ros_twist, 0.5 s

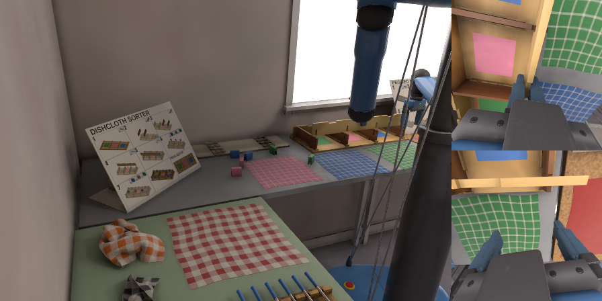R 465 -164 112, 0 0 -100, 50 -86 0, 93. L 464 65 115, 0 0 -100, -93 -36 0, 12. Base. Camera -1168 651 629, 92 4 -38, 4 -100 0

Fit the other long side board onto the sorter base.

right_twist: {linear: {x: 0.000, y: 0.000, z: 0.000}, angular: {x: 0.00, y: 0.00, z: 0.00}}
right_gripper: {position: 0.093}
left_twist: {linear: {x: 0.000, y: 0.001, z: -0.021}, angular: {x: 0.01, y: 0.00, z: 0.01}}
left_gripper: {position: 0.000}
cmd_vel: {linear: {x: 0.000, y: 0.000}, angular: {z: 0.000}}
